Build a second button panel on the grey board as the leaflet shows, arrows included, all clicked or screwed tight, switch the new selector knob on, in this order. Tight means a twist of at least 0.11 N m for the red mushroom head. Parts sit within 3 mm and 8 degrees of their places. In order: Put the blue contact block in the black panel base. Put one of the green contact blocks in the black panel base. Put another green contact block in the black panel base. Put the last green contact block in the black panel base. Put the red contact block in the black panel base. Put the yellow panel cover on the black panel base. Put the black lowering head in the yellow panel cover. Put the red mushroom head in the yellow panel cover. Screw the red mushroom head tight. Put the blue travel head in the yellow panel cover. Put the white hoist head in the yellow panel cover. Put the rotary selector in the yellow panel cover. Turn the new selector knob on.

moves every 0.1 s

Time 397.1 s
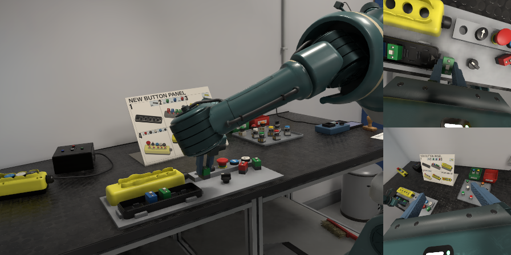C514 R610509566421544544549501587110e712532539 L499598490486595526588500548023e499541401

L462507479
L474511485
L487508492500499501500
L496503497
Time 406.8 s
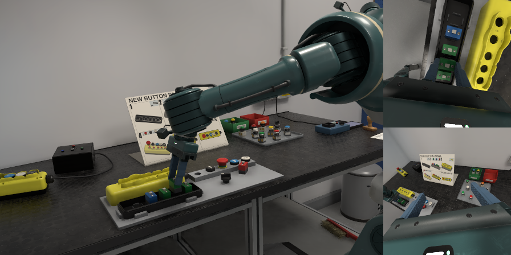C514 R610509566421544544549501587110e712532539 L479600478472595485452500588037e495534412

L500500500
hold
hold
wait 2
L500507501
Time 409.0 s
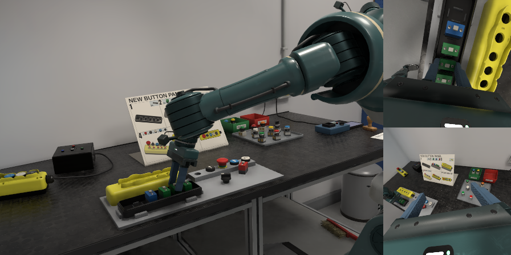C514 R610509566422544544549501587110e712532539 L479604478471595485452499588037e496537413

L500499500
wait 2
L500503500
L500505500500500500510
L500504500500500500507
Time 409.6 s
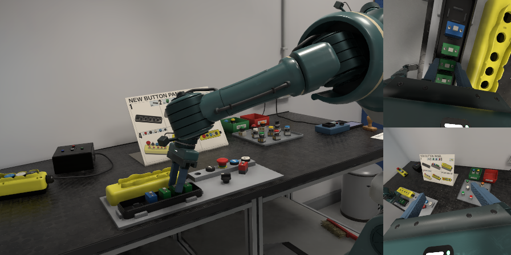C514 R610509566421544544549501587110e712532539 L479605478471595485452499587043e496537413

hold
hold
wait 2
L501489501500501500500
L504479503500502500508
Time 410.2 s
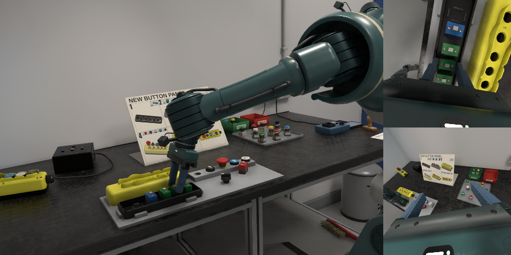C514 R610509566421544544549501587110e712532539 L479604478471595485452499588044e496537413

L514477512500507499500
L526484521500512498500
L534491528500516498500e499498519
L536497530500517498500e501502524
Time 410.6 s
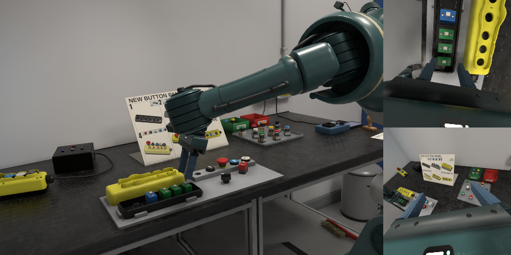C514 R610509566422544544549501587110e712532539 L488597486471595490466500594052e495535417

L537500530500518498500e503506524
L538501530501518499500e504506525
L537501530501517499500
L537500530500517499500
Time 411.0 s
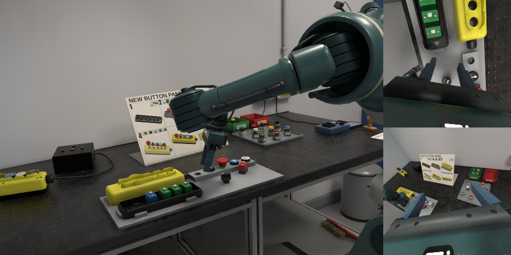C514 R610509566422544544549501587110e712532539 L504597498471596498492500600052e497537428

L537500530500517500500
L537500530501518501500
L536500529501518501500
L537500529501517501500
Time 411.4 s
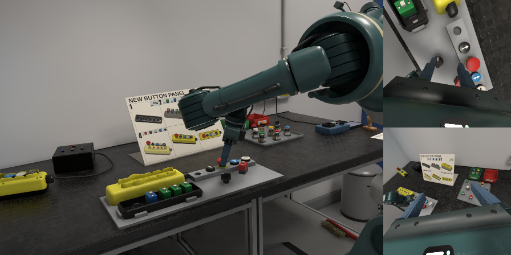C514 R610509566422544544549501587110e712532539 L520597510470595506518499598052e501540441

L536501529500517501500
L535501529500517501500
L527506522500513501500
L517510513501508501500
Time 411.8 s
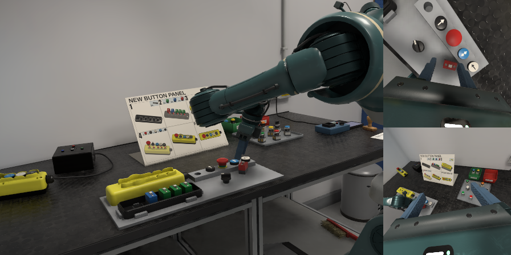C514 R610509566422544544549501587110e712532539 L535598521471595512539500592052e508541453

L507508505
L502503501
hold
hold
hold
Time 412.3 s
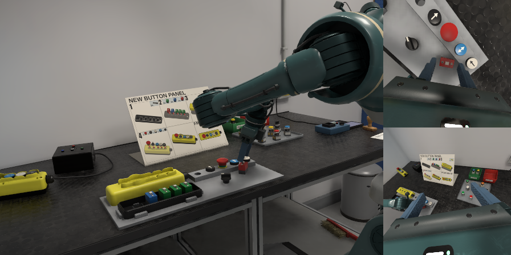C514 R610509566421544544549501587110e712532539 L537600523471595514542500591052e509542454

hold
L500507501
L501514501
L501517501
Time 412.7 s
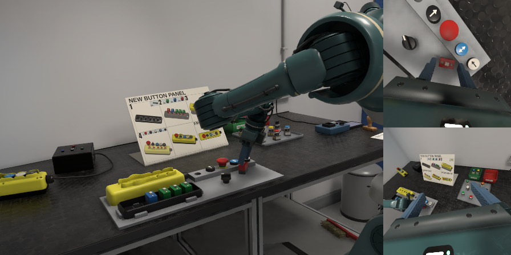C514 R610509566421544544549501587110e712532539 L537604523471595514542500591052e510544454

L500515500
L500509500
L500503500
hold
L500500500500500500474
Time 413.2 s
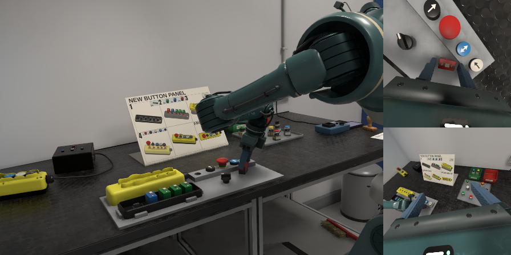C514 R610509566421544544549501587110e712532539 L537607523471595514542500591052e511545454

hold
hold
hold
hold
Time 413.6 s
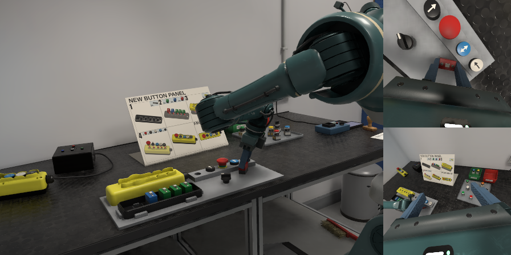C514 R610509566421544544549501587110e712532539 L537607523471595514542500591037e511545454

hold
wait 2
L498488498500499500500
L493477495500498499500
L480475487500494499500e485485486
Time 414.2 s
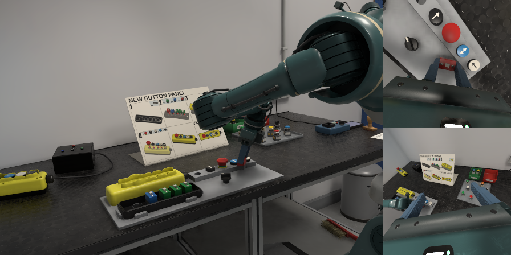C514 R610509566421544544549501587110e712532539 L535601522471595514540499592037e509543453

L468482477499490499500e481486475
L460488471500487498500e480489467
L458494469500486498500
L457496468499486499500
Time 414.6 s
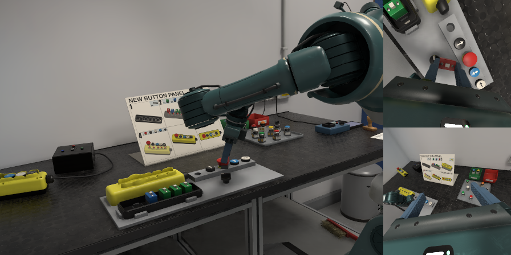C514 R610509566421544544549501587110e712532539 L518596510471595508522498598037e501539440

L457497468499486500500
L457497468499486500500
L457497468500486499500
L457496468500486499500
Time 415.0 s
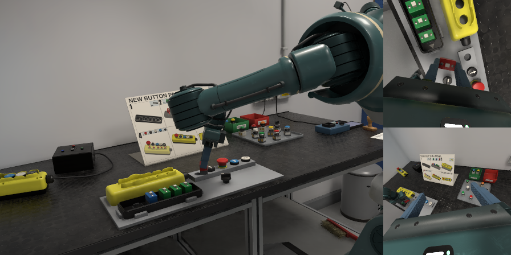C514 R610509566421544544549501587110e712532539 L499595497472596502502499600037e496536425

L457496468499486500500
L457496468499486501500
L457497469499486501500
L457496469499486501500e499490476
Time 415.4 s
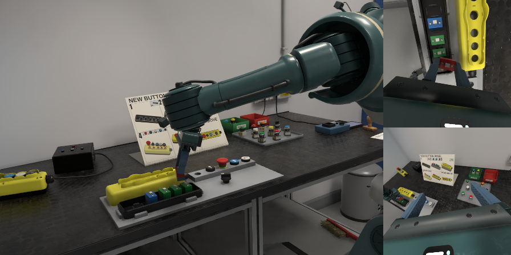C514 R610509566421544544549501587110e712532539 L481593484471596495481500598037e494532413

L457496468500486501500e499488479
L457496468500486502500
L458497468499487502500
L459501469499487502500
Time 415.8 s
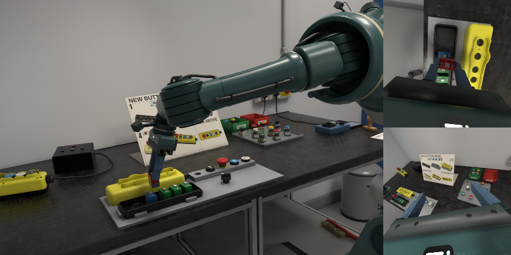C514 R610509566421544544549501587110e712532539 L462592471471595488462500592037e494528405

L461507472500487502500
L473516480500491501500
L487521490500496501500
L497516497
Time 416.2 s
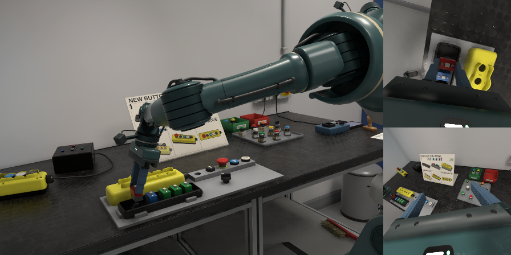C514 R610509566421544544549501587110e712532539 L452599464472595485452499588037e495530403

hold
hold
L500500500
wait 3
L500505501
